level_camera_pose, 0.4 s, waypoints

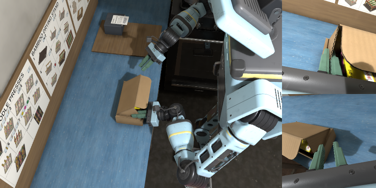R -7 1109 916, -68 62 -40, -41 13 90, 22. L -47 1163 663, -95 29 13, 14 -1 99, 3. Base. Camera 2048, -1 83 56, 100 1 0
R498777479432562460459513590022 L488791416405529513514499599003 B500500500

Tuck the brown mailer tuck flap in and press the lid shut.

R491774478458572444437522575022 L488791416405529513513499599004
